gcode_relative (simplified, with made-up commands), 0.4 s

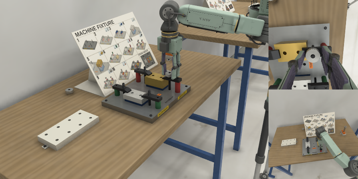R 433 507 103, 0 0 -100, -100 6 0, 42. Base. Camera -125 1436 581, 56 -69 -45, -80 -60 -6

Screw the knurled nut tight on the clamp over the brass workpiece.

G91 G1 X0.3 Y0.0 Z0.2 A0.0 B-0.1 C46.2 S42.4
